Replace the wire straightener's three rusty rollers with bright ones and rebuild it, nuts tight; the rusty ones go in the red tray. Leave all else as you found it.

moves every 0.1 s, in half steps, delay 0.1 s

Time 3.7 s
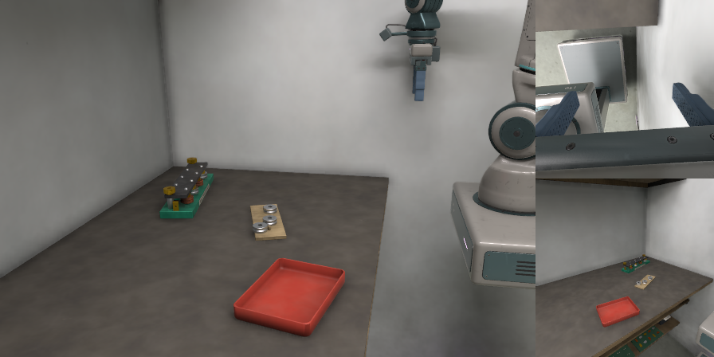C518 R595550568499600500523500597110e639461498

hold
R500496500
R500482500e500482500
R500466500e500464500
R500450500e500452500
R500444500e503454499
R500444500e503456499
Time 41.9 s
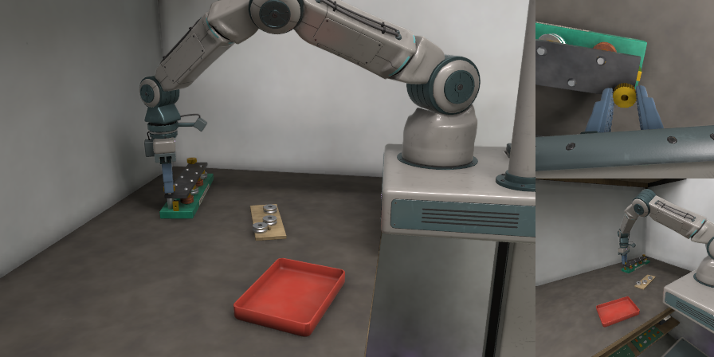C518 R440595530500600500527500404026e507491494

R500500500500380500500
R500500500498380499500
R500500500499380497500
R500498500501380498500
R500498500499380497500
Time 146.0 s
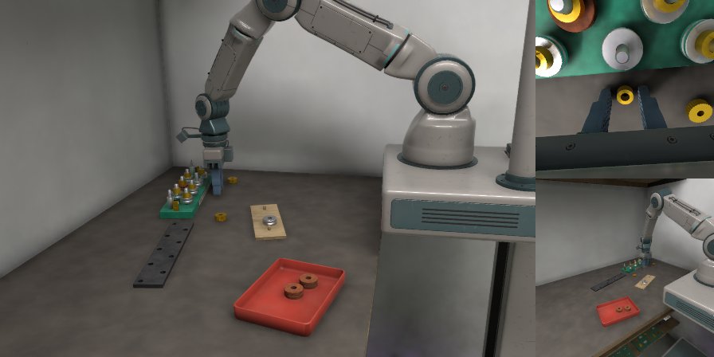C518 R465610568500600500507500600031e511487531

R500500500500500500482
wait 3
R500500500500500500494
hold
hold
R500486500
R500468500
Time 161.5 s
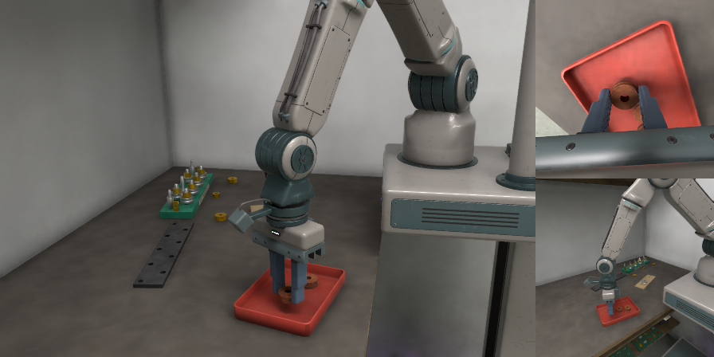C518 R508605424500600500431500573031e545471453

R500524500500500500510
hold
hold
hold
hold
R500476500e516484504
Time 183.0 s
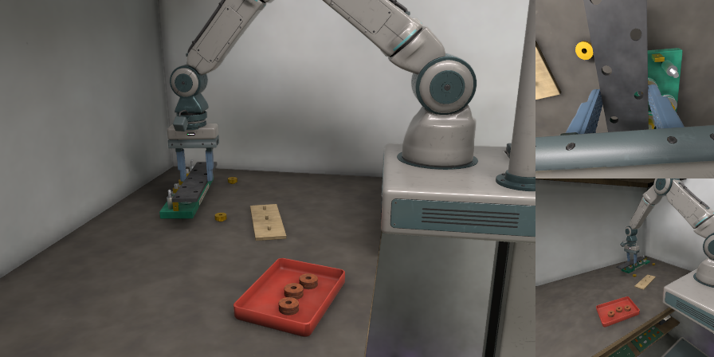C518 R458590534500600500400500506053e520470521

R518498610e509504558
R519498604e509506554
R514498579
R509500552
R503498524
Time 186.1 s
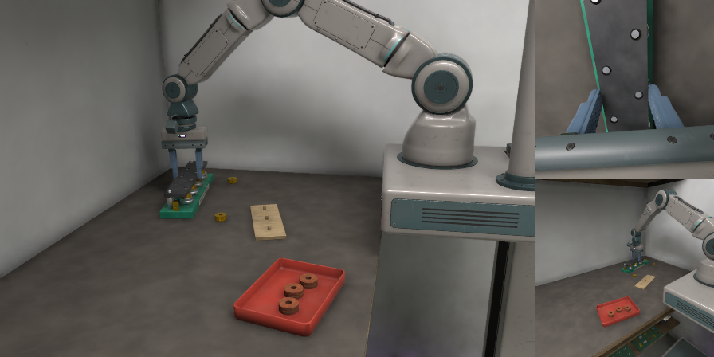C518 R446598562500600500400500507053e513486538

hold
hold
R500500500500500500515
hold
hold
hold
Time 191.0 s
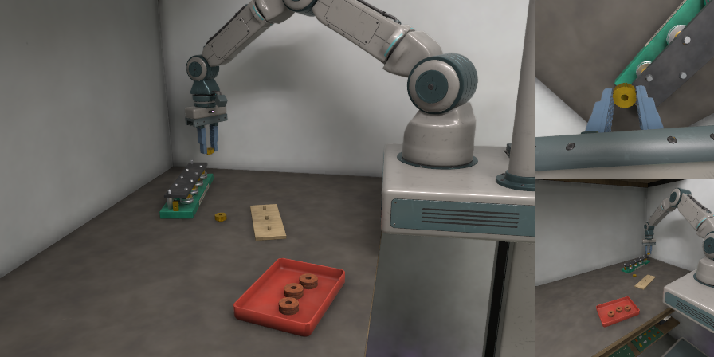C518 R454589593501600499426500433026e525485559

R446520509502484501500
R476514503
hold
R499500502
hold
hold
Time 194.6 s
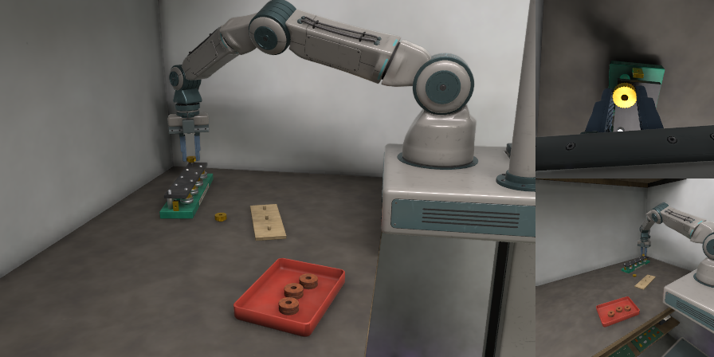C518 R444595594499600499600501502026e506504541

R499504502501622498500
R500504500501622498500
R500504500501622498500
R500504500501622498500e488522480
R502504501501620498500
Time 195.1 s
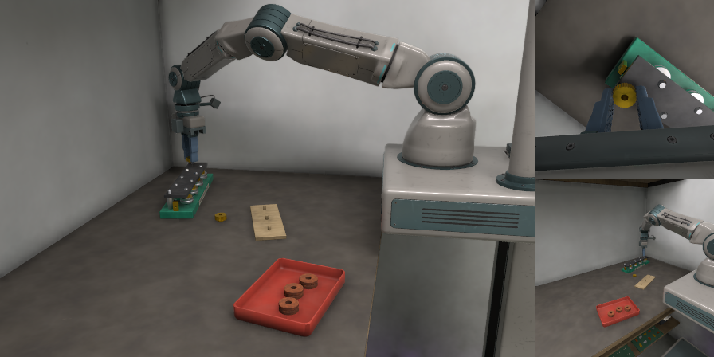C518 R444595594499600500551500414026e504507537

R502504501501620498500
R503504499501614498500
R501504498501576498500
hold
hold
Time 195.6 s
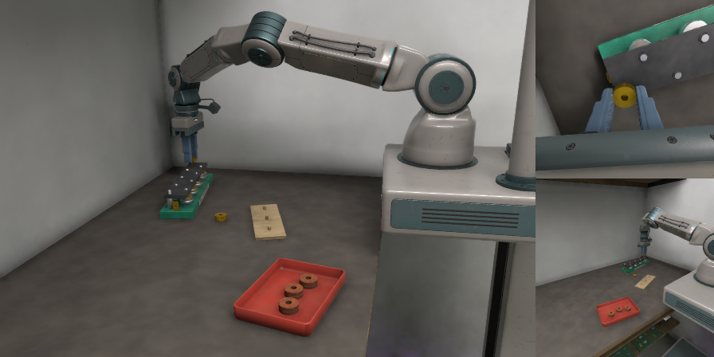C518 R444595595500600500470500405026e502510534

hold
R503502499501500498513
R503500499501492498500
R500498500500454500500
R500498500498410499500
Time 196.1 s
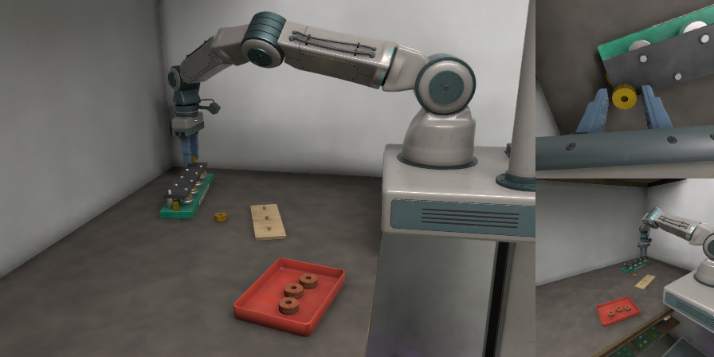C518 R444595594500600500473500404039e502510534

R500498500498386499500e505492512
R500500500498380499500
R500500500500380500500
R502500501500380500500
R500498500500380500500
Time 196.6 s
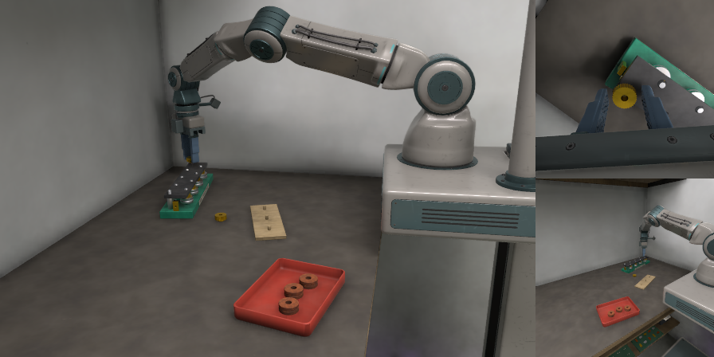C518 R444595594500600500566500425039e503508537

R500500500498380499500
R500500500498382499500
R500500500500382500500
R500498500500380500500e507490513
R500500500501380498500
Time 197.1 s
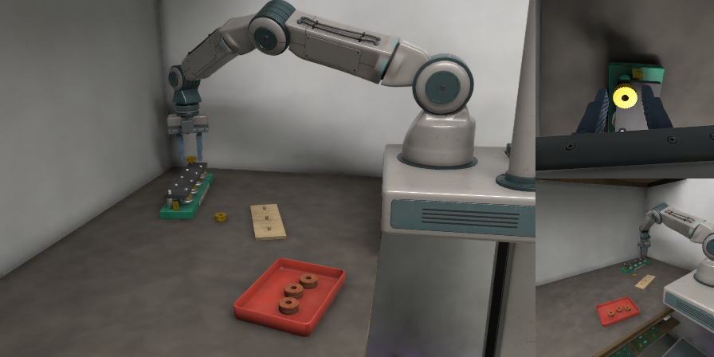C518 R444595594500600500598500519039e506504541

R500500500499380497500
R500500500498380499500
R500498500498380499500
R500500500500380500500
R500500500500382500500
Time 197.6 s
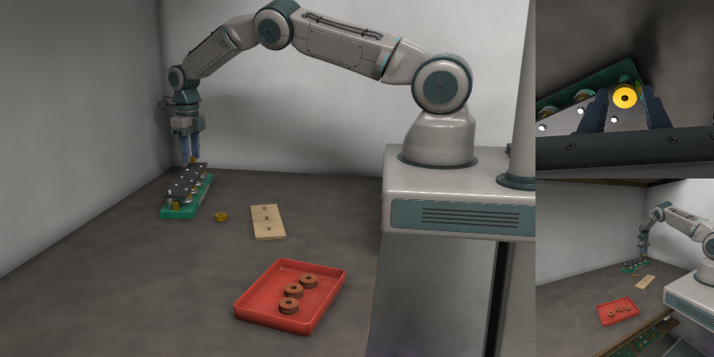C518 R444595594500600500532500595039e508502546

R500500500500382500500
R500498500498380499500
R500500500498380499500
R500500500500380500500
R500500500500380500500e509496513
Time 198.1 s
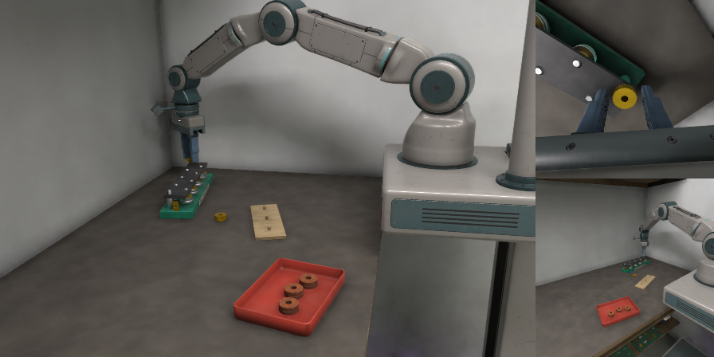C518 R444595595500600500434500575039e512501552

R500498500500380500500
R500500500500382500500
R502500501500382500500
R502500501501380498500
R500500500501380498500
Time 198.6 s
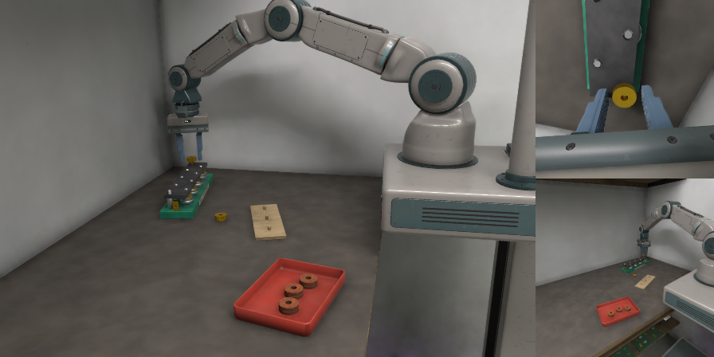C518 R444595595500600500402500481039e515500556

R498500499498388499500
R500500500498428499500
R500500500500470500500
hold
R500500500500500500462
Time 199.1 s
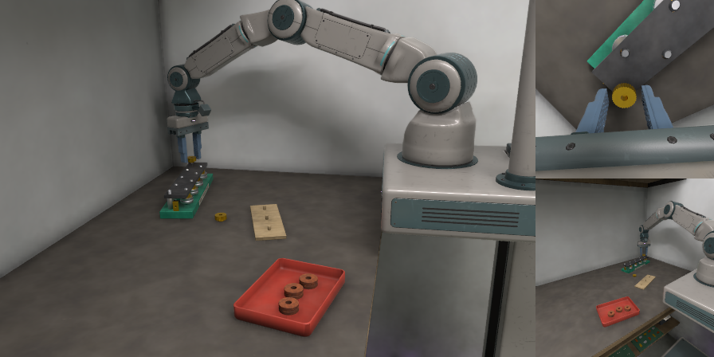C518 R444595594500600500433500426039e517501560

hold
hold
hold
R500500500500508500500
R501500498500546500500
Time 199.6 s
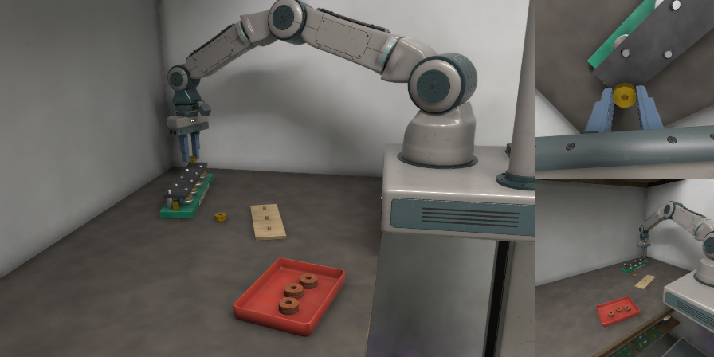C518 R444595595500600500433500426026e517501560

R501500498500590500500
R501500498500614500500
R501500498502620501500
R501500498502620501500
R498500499501620503500
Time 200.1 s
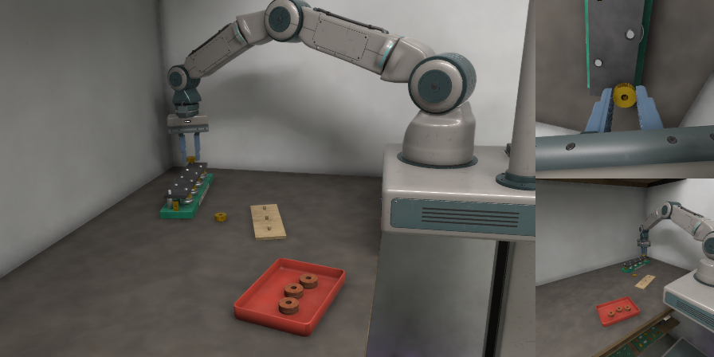C518 R444595595500600500400500499026e515501557

R498500499502620501500
R498500499502620501500e486500470
R498500499502618501500
R498500499502618501500
R498500499504620502500
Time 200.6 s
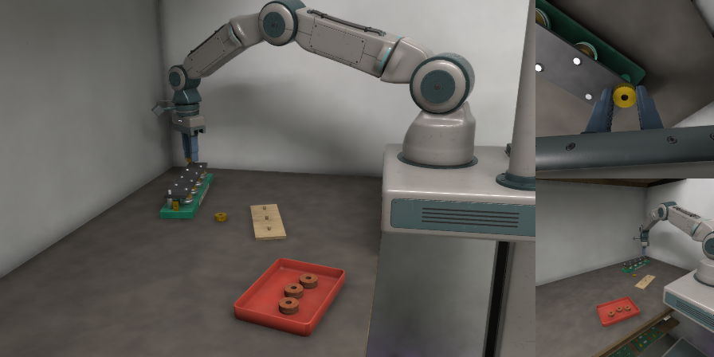C518 R444595595500600499449501586026e512501551

R498500499504620502500
R498500499504620502500
R498500499504620500500
R498500499504620500500
R499502502504620500500
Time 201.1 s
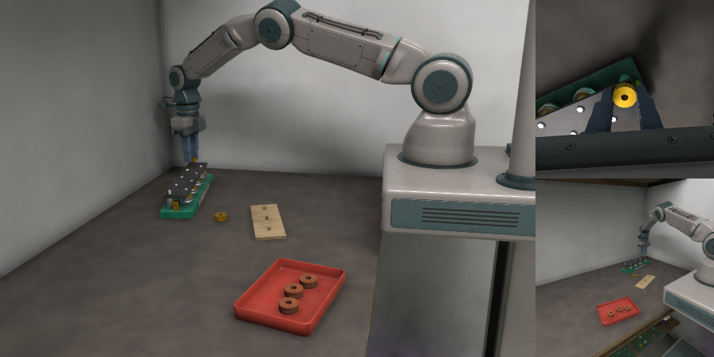C518 R444595594500600499549501587026e509502546

R499502502504620500500
R499502502503620499500e483516471
R500502500503618499500
R500502500504618497500
R500502500504620497500
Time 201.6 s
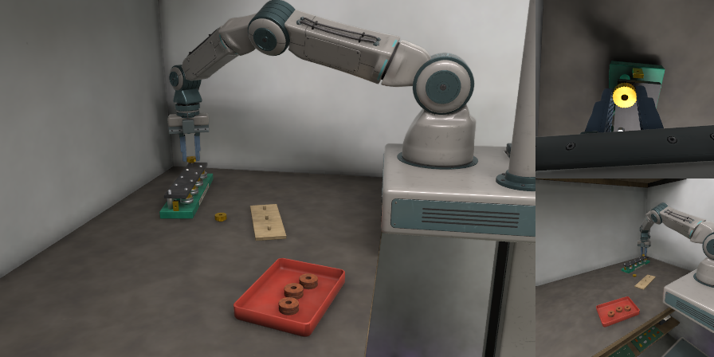C518 R444595594499600499600501501026e506504541

R500502500501620498500
R500502500501620498500
R500502500501620498500
R500502500501620498500
R500502500501620498500
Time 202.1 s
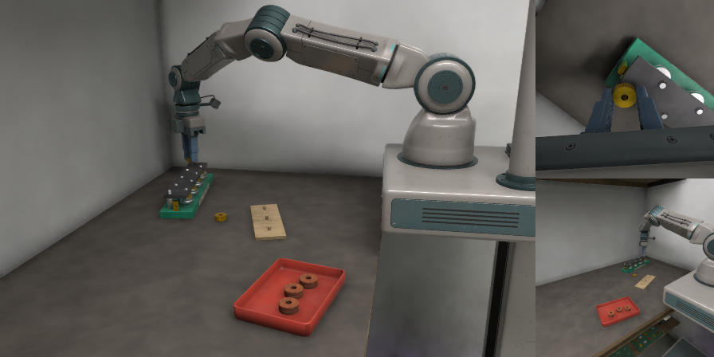C518 R444595594499600500551500414026e503507536

R500502500501620498500
R501502498500612500500
R501502498500574500500
hold
hold
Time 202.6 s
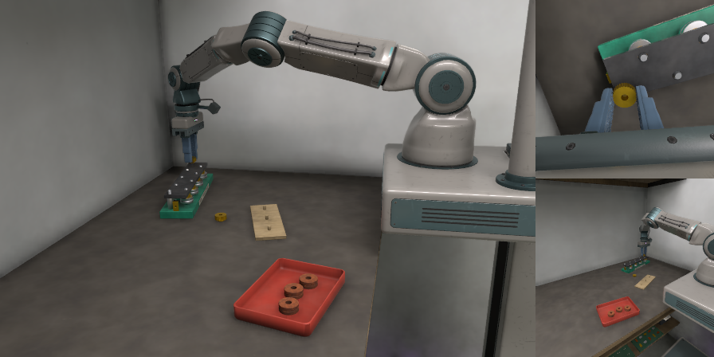C518 R444595595500600500469500405026e502510534

hold
R501500498500500500513
hold
hold
hold
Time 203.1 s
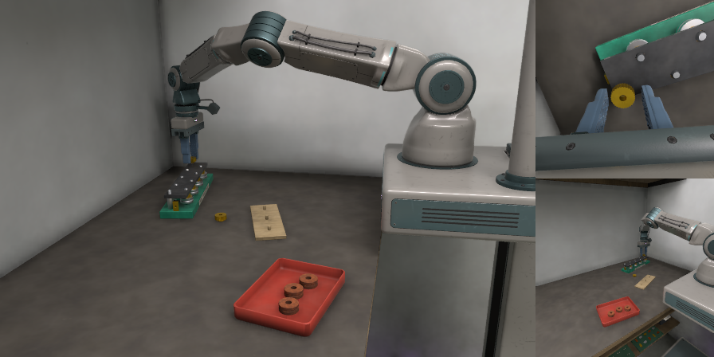C518 R443595594500600500469500405039e502510533

R501500503498474499500
R501500503498430499500e504498505
R501500503500396500500
R499500497500382500500
R501498498500380500500
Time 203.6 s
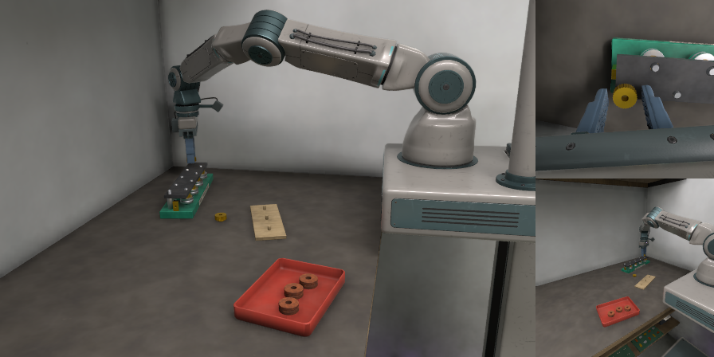C518 R444595594500600500519500402039e502510535

R502500501498380499500
R501500503499380497500
R500500500501380498500
R500500500500380500500
R500498500498380499500e508492515
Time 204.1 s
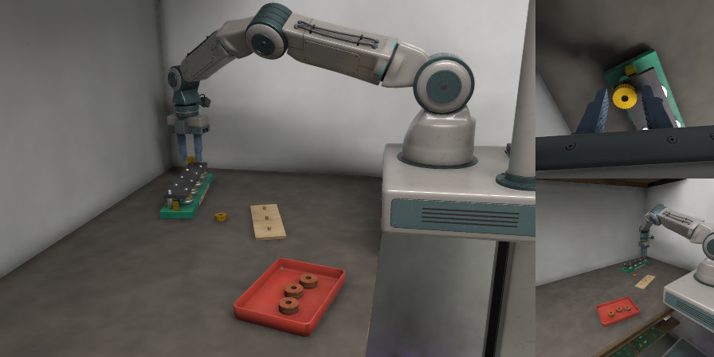C518 R444595594500600501595500468039e504506539

R499498502498380499500
R498500499498380499500
R501500498500380500500
R502500501500382500500
R500500500498382499500
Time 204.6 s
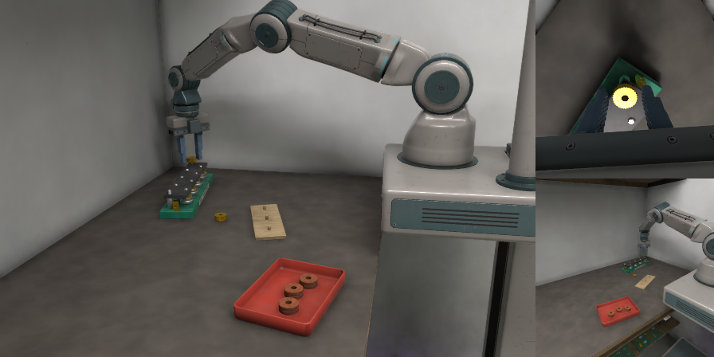C518 R444595594500600500575500566039e507503543

R500500500498380499500
R500500500500380500500
R500500500500380500500
R500500500501380498500e508498515
R500500500500380500500
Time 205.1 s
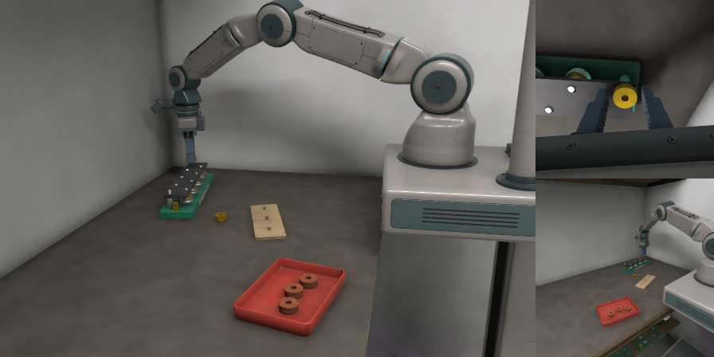C518 R444595594500600500481500598039e510501549

R500498500498382499500
R502500501498382499500
R500502500500380500500
R498500499500380500500
R500498500500380500500
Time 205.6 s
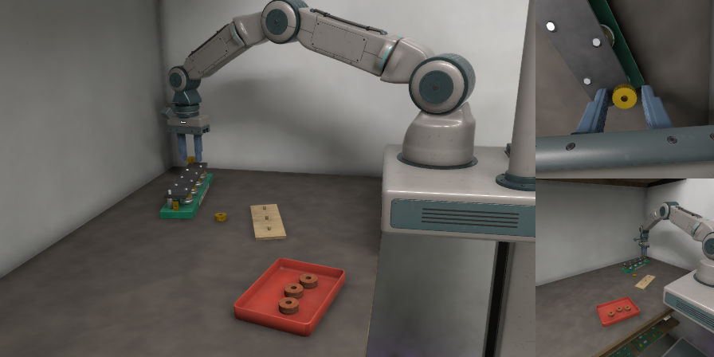C518 R444595594500600500405500532039e513501554

R502500501501380498500
R500500500500380500500
R500500500498382499500
R500500500498406499500e505504512
R500500500500450500500
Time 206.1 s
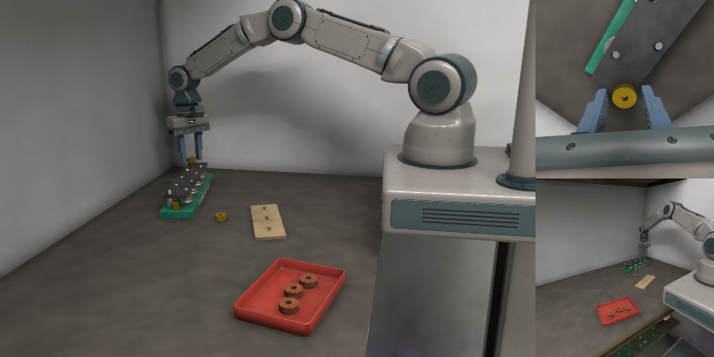C518 R444595595500600500424500435039e517501560

hold
hold
R500500500500500500461
R500500500
hold
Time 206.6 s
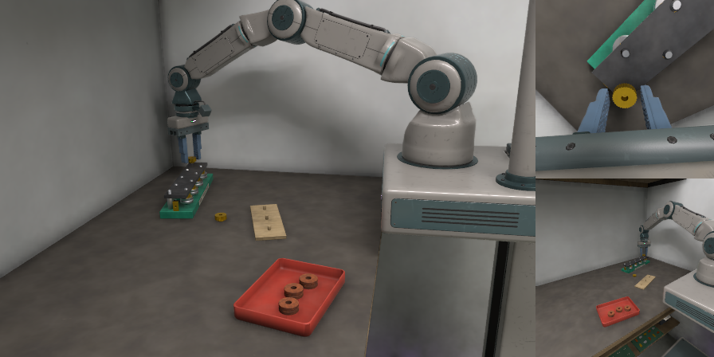C518 R444595595500600500433500426027e517501560

hold
R500500500500526500500
R500500500500570500500
R500500500500606500500
R500500500500618500500
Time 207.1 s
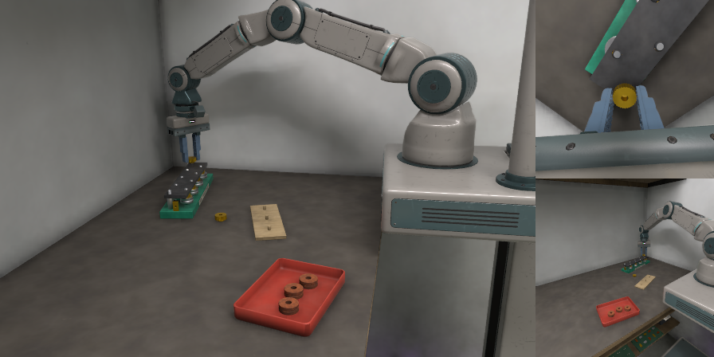C518 R444595595500600500414500449026e516501559

R500500500502620501500
R500500500502620501500
R500500500502620501500
R500500500502618501500
R500500500502618501500
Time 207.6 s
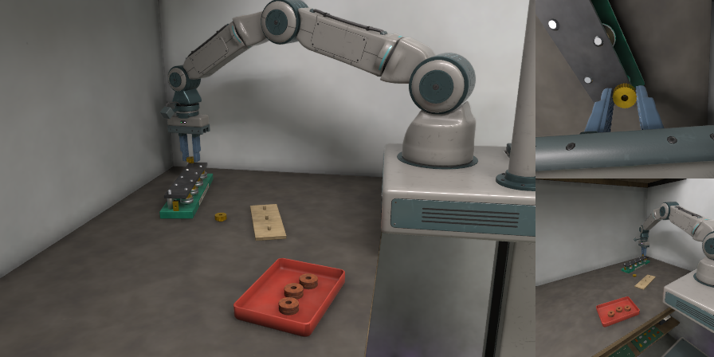C518 R444595595500600499413501550026e513501554

R498500499502620501500
R498500499502620501500
R498500499504620502500
R500500500504620500500
R500500500503620499500e484508469
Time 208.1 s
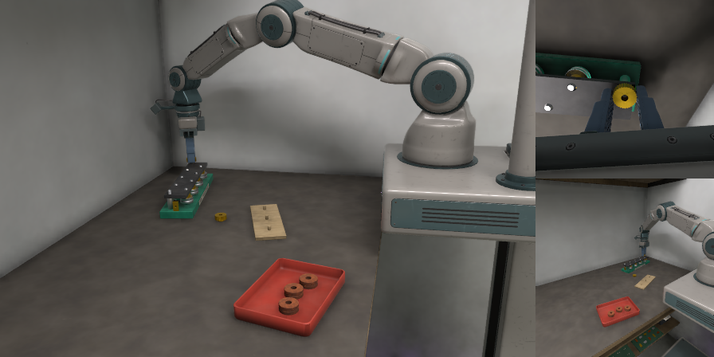C518 R444595594500600499499501600026e510501549

R500500500503620499500
R500500500503618499500
R500500500503618499500
R500500500503620499500
R500500500503620499500
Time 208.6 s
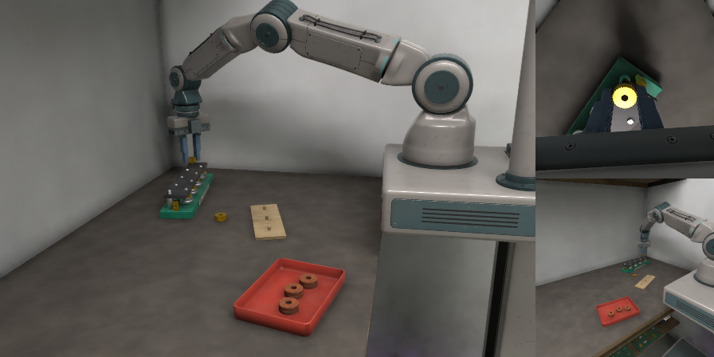C518 R444595594499600499586501551026e507503543

R500500500504620497500
R500500500502620496500
R500500500501620498500
R500500500501620498500
R500500500501620498500
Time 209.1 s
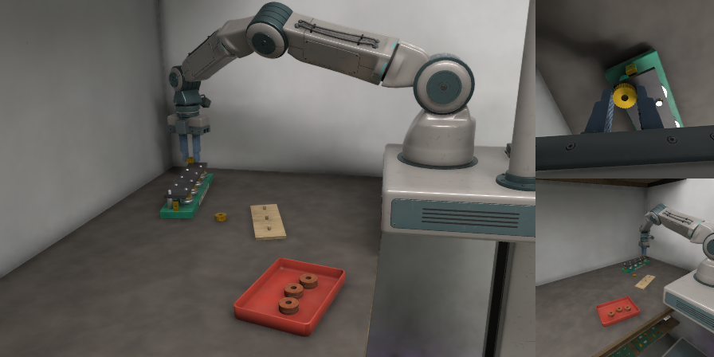C518 R444595594499600500587501451026e505505539

R500500500501620498500e488522480
R500500500501620498500
R500500500501620498500
R500500500500620500500
R500500500500594500500
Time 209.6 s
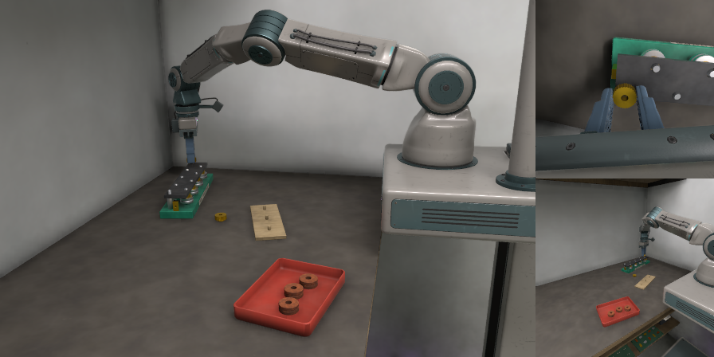C518 R444596595500600500501500400026e502509534

R501500498500550500500
hold
hold
hold
R500500500500500500512
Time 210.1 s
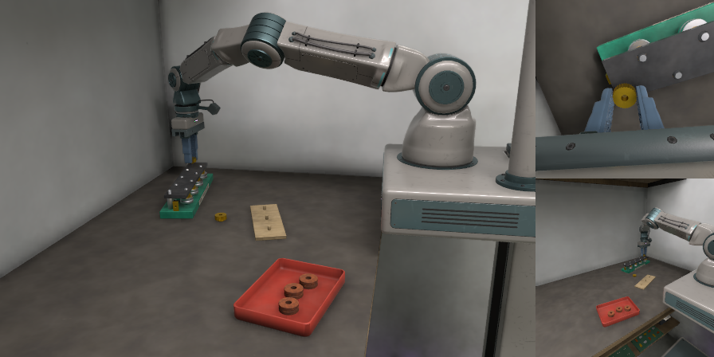C518 R444596595500600500469500405026e501511533

hold
hold
R502500501
R502500501500474500500
R500500500498430499500
R500500500498396499500
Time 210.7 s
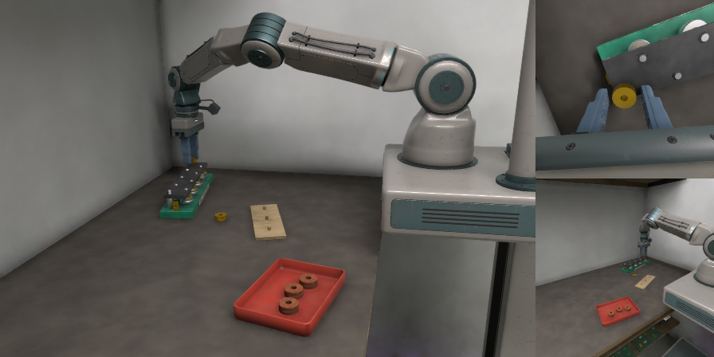C518 R444596594500600500474500403038e502511534

R500498500500382500500e503490508
R500498500500380500500
R500500500501380498500
R502500501498380499500
R500500500498380499500
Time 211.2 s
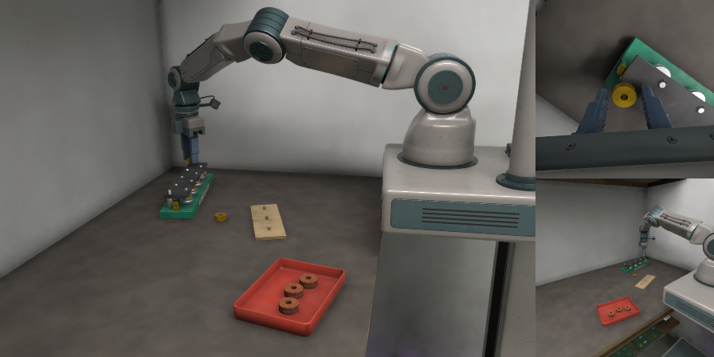C518 R444596595500600500566500425038e503508536

R500498500500380500500
R500500500500380500500
R500500500498380499500
R500500500498380499500
R500500500500380500500
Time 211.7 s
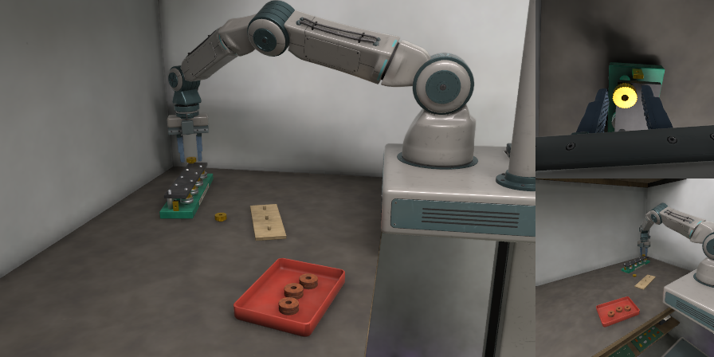C518 R444595595500600500598500520038e506504541

R500498500500382500500
R500498500500382500500e508494515
R500500500499380497500
R501502498501380498500
R500500500500380500500
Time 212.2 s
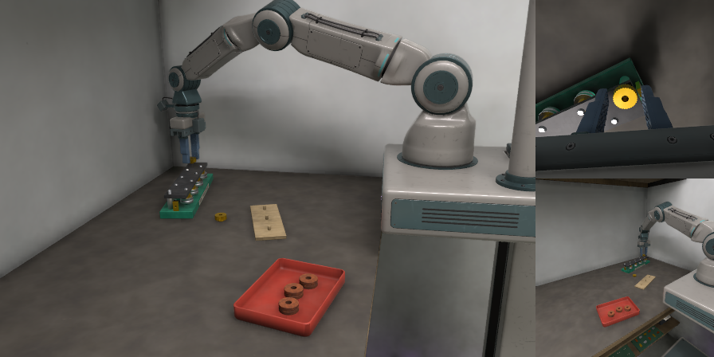C518 R444595594500600500532500595038e508502546

R502500501498380499500
R502500501498380499500
R500500500500382500500
R498498499500382500500
R500498500500380500500
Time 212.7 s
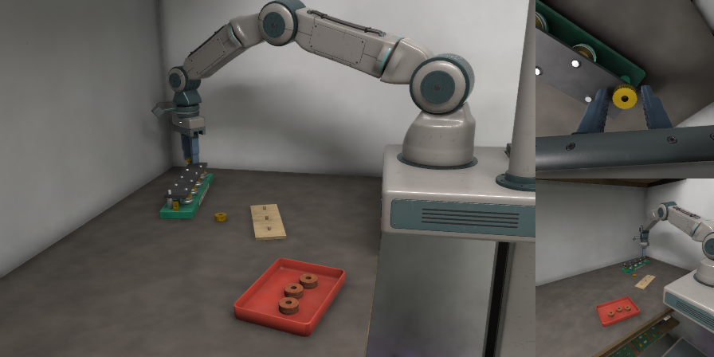C518 R444596594500600500434500575038e512501552

R500500500498380499500
R500500500500380500500e508500515
R500500500500382500500
R500500500500380500500
R502500501501380498500
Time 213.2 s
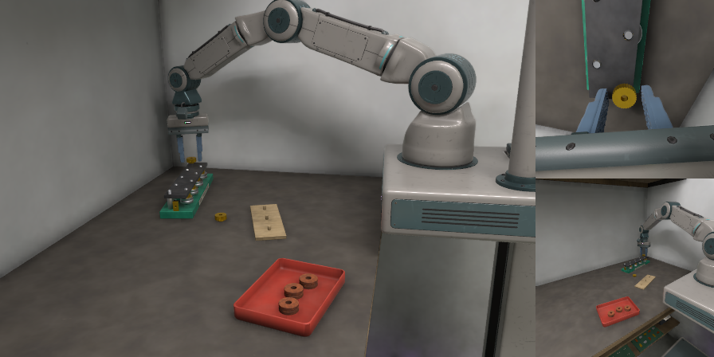C518 R444595594500600500402500481038e515501556

R500500500500406500500
R498500499500450500500
R500500500
hold
R500500500500502500462
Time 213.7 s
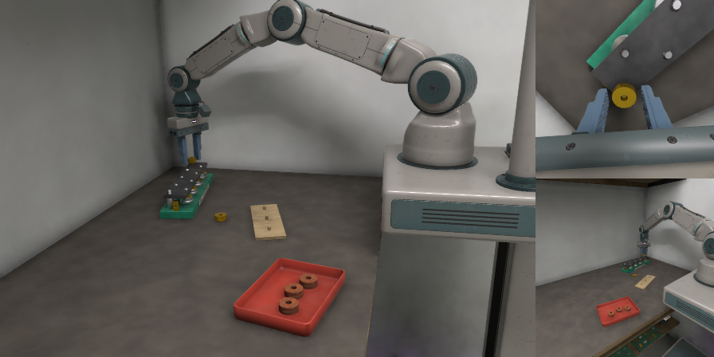C518 R444595594500600500433500426038e517501560

hold
R500500500
hold
R500500500500524500500
R500500500500570500500
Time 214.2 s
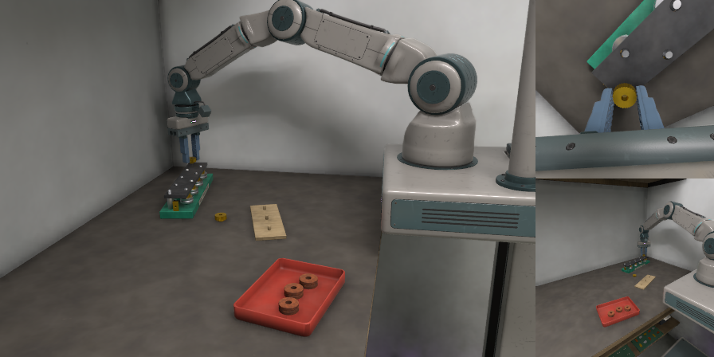C518 R444595595500600500433500426026e517501560

R500500500500604500500
R500500500499618502500
R500500500499620502500
R500500500502620501500
R500500500502620501500
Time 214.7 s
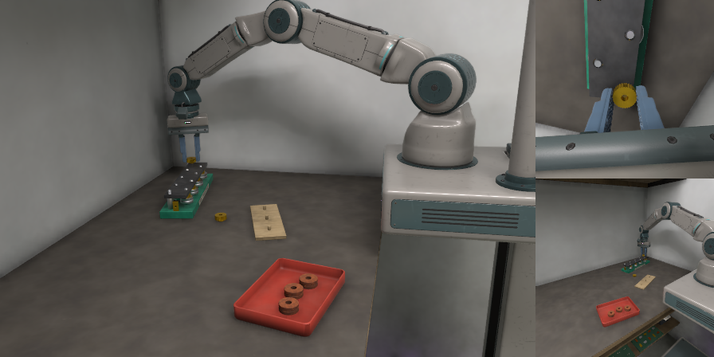C518 R444596595501600500400501499026e514501556

R498500499501620503500
R498500499502618501500
R498500499504618502500
R498500499504620502500e484498469
R498500499504620502500
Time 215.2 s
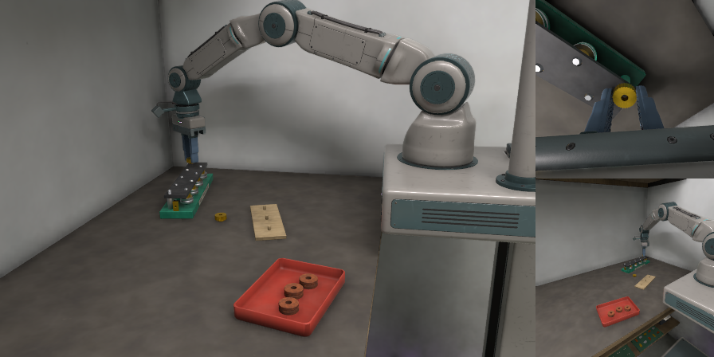C518 R444596595500600499449501586026e511502551

R500500500504620500500
R500500500504620500500
R499500502504620500500
R499500502504618500500
R499500502504618497500
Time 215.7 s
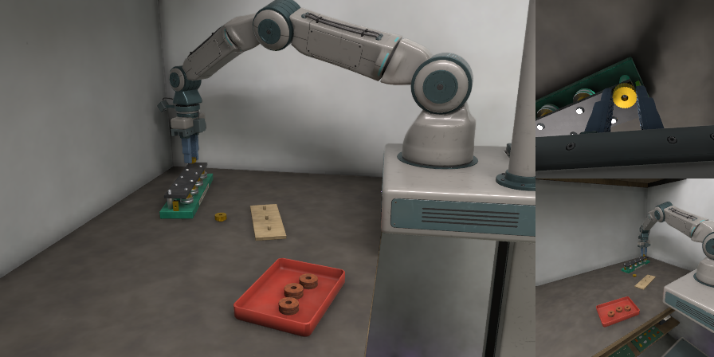C518 R444596594499600499549502587026e508502546

R499500502504620497500
R499500502504620497500
R500500500504620497500e485516472
R500500500504620497500
R500500500502620496500
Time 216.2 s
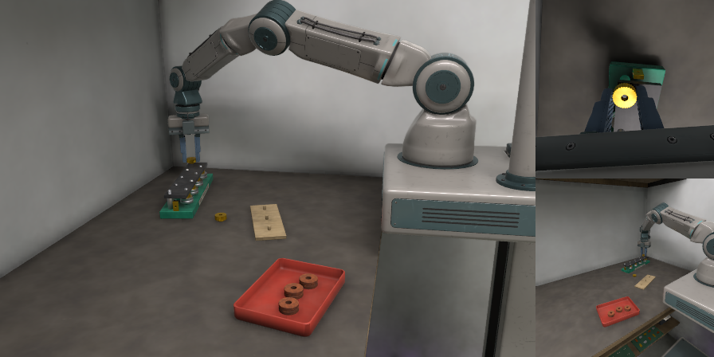C518 R444596594499600499600501501026e506504541

R500500500502620496500
R500500500502620496500
R500500500501618498500
R500500500501618498500
R500500500499620497500
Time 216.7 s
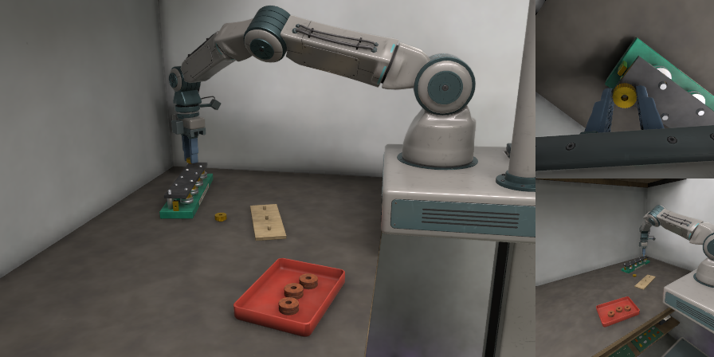C518 R444596594499600500551501414026e503508536

R500500500499620497500e491524487
R500500500500596500500
R501500498498550499500
hold
hold
